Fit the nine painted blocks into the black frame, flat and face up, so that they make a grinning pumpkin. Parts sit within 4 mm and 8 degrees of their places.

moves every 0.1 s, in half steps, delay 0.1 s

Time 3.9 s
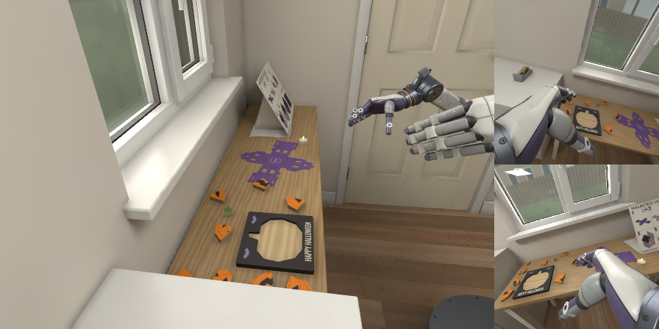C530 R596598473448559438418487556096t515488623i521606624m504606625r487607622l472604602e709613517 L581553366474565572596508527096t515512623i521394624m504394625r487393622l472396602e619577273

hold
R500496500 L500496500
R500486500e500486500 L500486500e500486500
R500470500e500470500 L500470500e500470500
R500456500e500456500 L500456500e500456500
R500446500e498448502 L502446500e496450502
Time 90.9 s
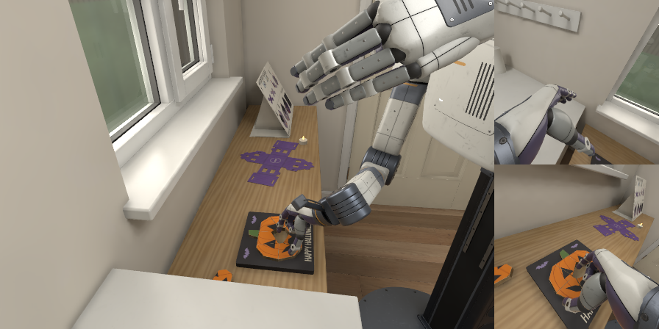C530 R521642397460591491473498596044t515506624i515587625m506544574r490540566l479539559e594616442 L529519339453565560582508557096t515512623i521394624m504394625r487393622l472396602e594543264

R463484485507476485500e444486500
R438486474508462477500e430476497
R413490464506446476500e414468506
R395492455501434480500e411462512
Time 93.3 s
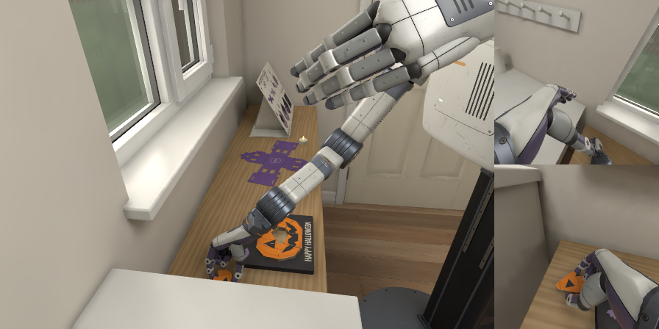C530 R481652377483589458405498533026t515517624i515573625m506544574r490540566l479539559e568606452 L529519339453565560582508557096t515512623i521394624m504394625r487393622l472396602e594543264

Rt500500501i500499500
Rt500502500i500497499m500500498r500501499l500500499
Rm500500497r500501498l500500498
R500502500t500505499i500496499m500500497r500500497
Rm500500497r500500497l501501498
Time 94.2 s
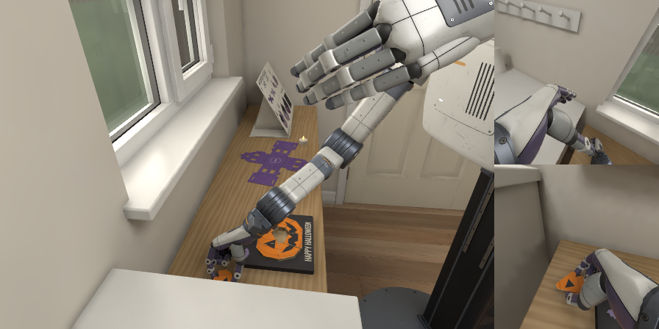C530 R481651377483589458405498533026t515517624i515573625m506544570r490541562l479540556e568606452 L529519339453565560582508557096t515512623i521394624m504394625r487393622l472396602e594543264

R506456506498500504500e497498520
R519454519495500510500
R538454533491500517500
R560464552489502521500
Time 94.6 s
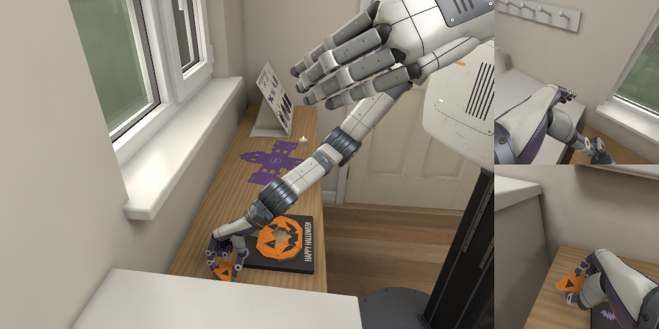C530 R483643379479587456406494533026t515517624i515573625m506544570r490540562l479540556e571607459 L529520339453565560582507557096t515512623i521394624m504394625r487393622l472396602e594543264

R577478569487506521500
R588492578489512517500e598526583
R594500582493520509500e601518571
R592502580496528498500e592514550
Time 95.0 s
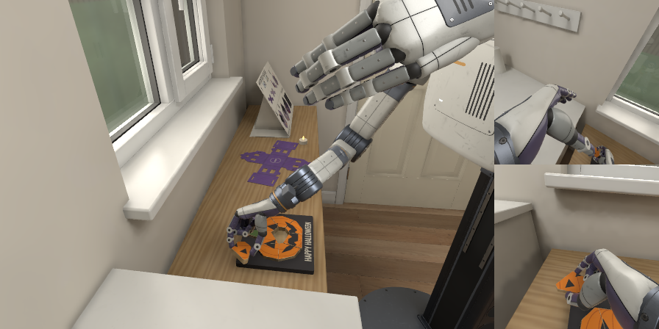C530 R498638393466581451409485539026t515517624i515573625m506544570r490540562l479540556e589612474 L529519339453565560582508557096t515512623i521394624m504394625r487393622l472396602e594543264

R592504580501536486500e584510530
R583512572504534478500e567508515
R566520560508530475500e548506503
R547528543510522477500e530506496
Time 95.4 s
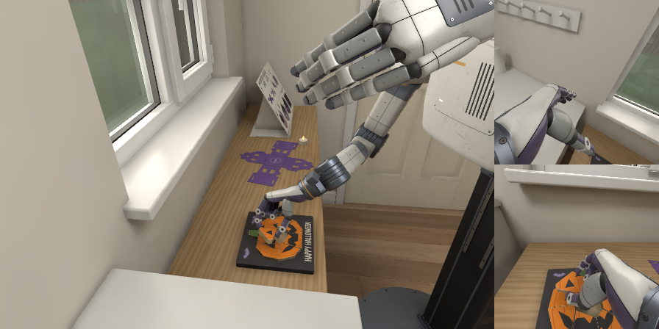C530 R516640409465585461419494559026t515517624i515573625m506544570r490540562l479540556e603614479 L529519339453565560582508557096t515512623i521394624m504394625r487393622l472396602e594543264

R528526524509514485500e514504493
R513520511505508492500
hold
hold
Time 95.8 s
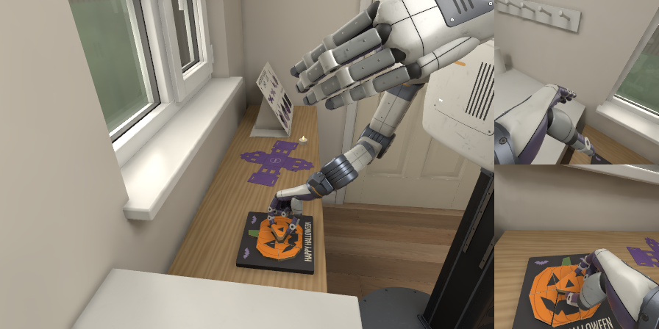C530 R520644413469589467423497564026t515517624i515573625m506544570r490540562l479540556e605615478 L529520339453565560582508557096t515512623i521394624m504394625r487393622l472396602e594543264

hold
R500504500500498498500
R500506500500496498500
R500508502
R500506502
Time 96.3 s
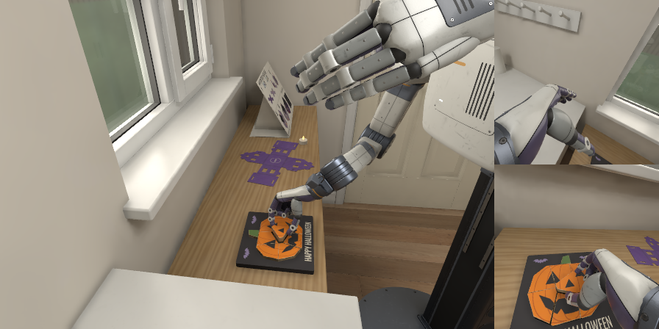C530 R520645413470589466422498563026t515517624i515573625m506544570r490540562l479540556e605614478 L529519339453565560582508557096t515512623i521394624m504394625r487393622l472396602e594543264

R500510500
R500512500
hold
hold
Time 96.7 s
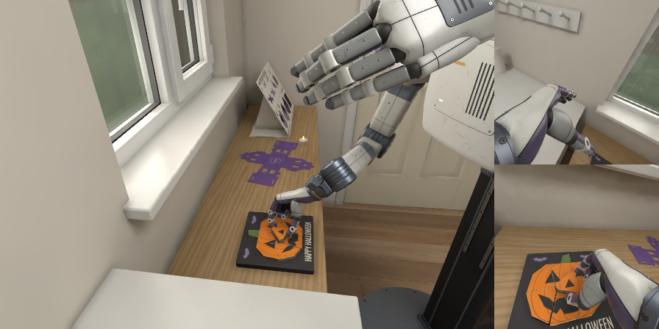C530 R520647413470589466422498563026t515517624i515573625m506544570r490540562l479540556e605614478 L529519339453565560582508557096t515512623i521394624m504394625r487393622l472396602e594543264

hold
R500502500t500503500i501497500
Rt500501500i500499500
Rt500499500i500501500
R500500500t500496500i500503500
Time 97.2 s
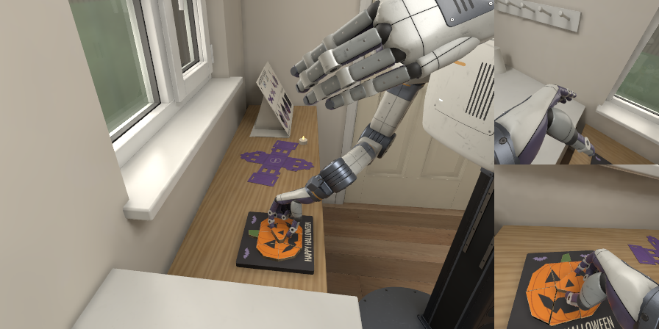C530 R520647413470589466422498563026t515517624i515573625m506544570r490540562l479540556e605614479 L529519339453565560582508557096t515512623i521394624m504394625r487393622l472396602e594543264

R500490498t500494500i500505500
R500480498t499490500i500509500m500500502r500500502l500500502
R500464498t500494500m500500503
R500460500t500498500m500500504
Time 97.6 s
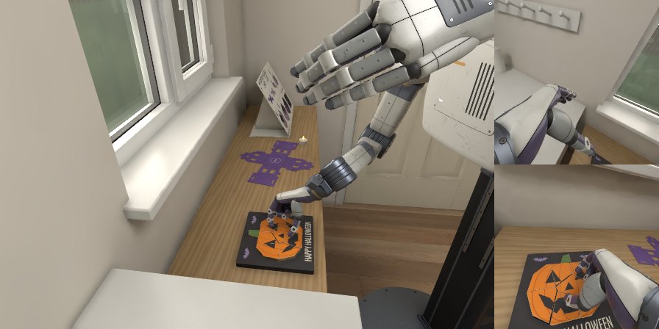C530 R520645413470589466422498563037t515510624i515581625m506544571r490540563l479540557e605614478 L529520339453565560582508557096t515512623i521394624m504394625r487393622l472396602e594543264

R500468500r500500502l500500502
hold
Rr500500502
Rl500499501
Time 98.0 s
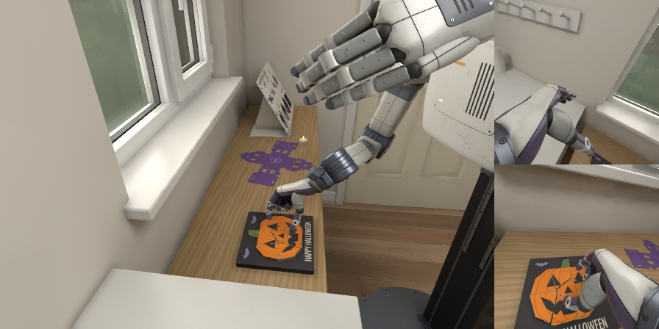C530 R520640413470589466422498563039t515510624i515583625m506544574r490540565l478540559e604614478 L529519339453565560582508557096t515512623i521394624m504394625r487393622l472396602e594543264

hold
R502492502500502500500
R510478505500506500500
R525460510500512500500l501500500e508502495
R541448515500520500500e515506489
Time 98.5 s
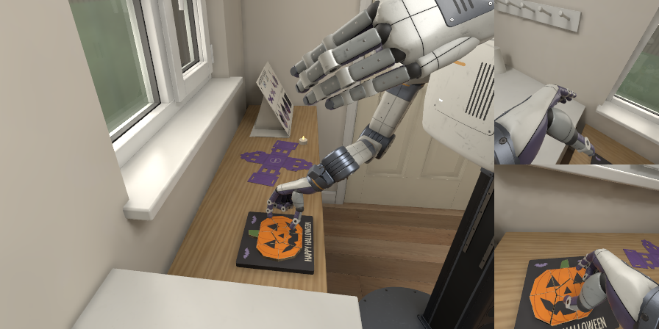C530 R521637413469589467424498565039t515510624i515583625m506544574r490540566l478539560e605615477 L529519339453565560582508557096t515512623i521394624m504394625r487393622l472396602e594543264

R556444520500528500500e527508480
R568450523500534500500e538512471
R574460525500538500500e555512460
R576474527500538500500e577512449
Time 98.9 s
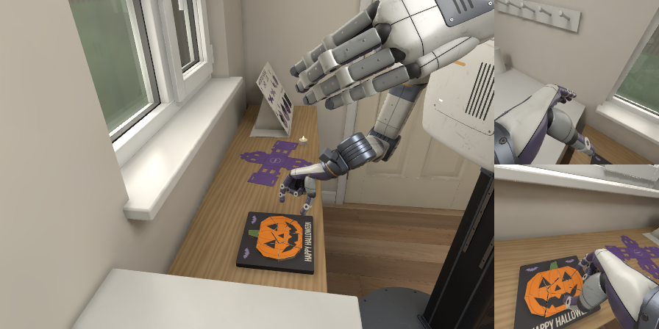C530 R532627418463589473438498578039t515510624i515583625m506544574r490540566l479539560e612617473 L529520339453565560582508557096t515512623i521394624m504394625r487393622l472396602e594543264

R572482527500538500500e575506455
R566490523500534500500
R551494518500528500500
R535498514502518498500
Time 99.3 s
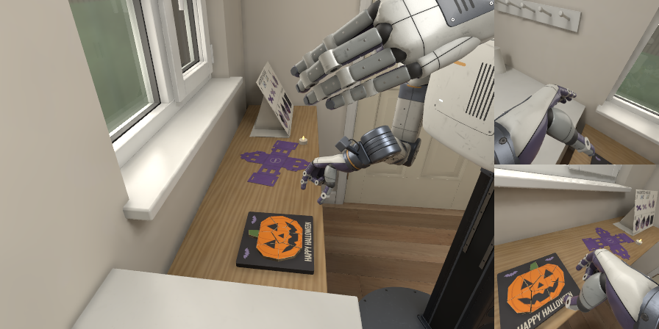C530 R545623423458589482458498591039t515510624i515583625m506544574r490540566l479539560e625617466 L529519339453565560582508557096t515512623i521394624m504394625r487393622l472396602e594543264

R519498507500510500500
R508500503500504500500
R502502500500502500500
R500500500
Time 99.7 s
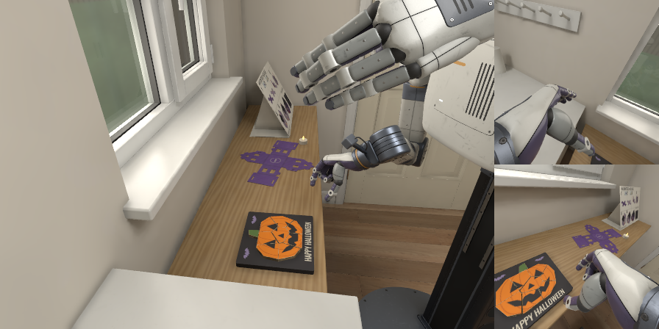C530 R549623425457589485464498593039t515510624i515583625m506544574r490540566l479539560e627617465 L529519339453565560582508557096t515512623i521394624m504394625r487393622l472396602e594543264

hold
hold
hold
hold
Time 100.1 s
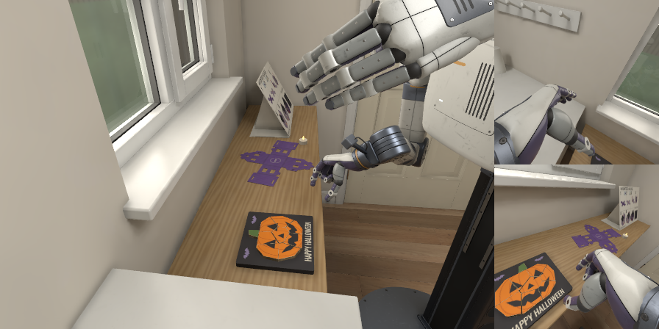C530 R549623425457589485464498593039t515510624i515583625m506544574r490540566l479539560e627617465 L529519339453565560582508557096t515512623i521394624m504394625r487393622l472396602e594543264

hold
hold
hold
hold
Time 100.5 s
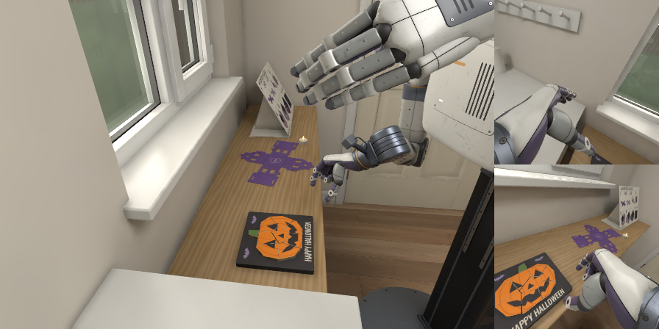C530 R549623425457589485464498593039t515510624i515583625m506544574r490540566l479539560e627617465 L529519339453565560582508557096t515512623i521394624m504394625r487393622l472396602e594543264

hold
hold
hold
hold
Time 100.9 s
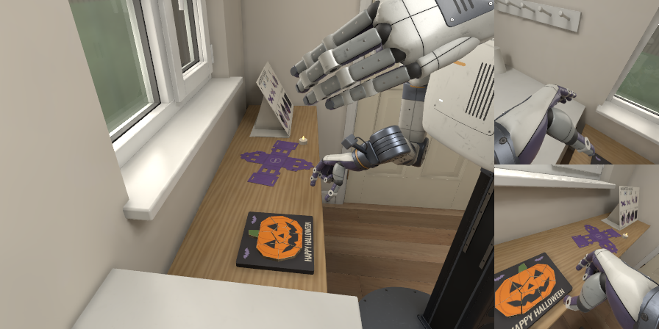C530 R549623425457589485464498593039t515510624i515583625m506544574r490540566l479539560e627617465 L529519339453565560582508557096t515512623i521394624m504394625r487393622l472396602e594543264

done
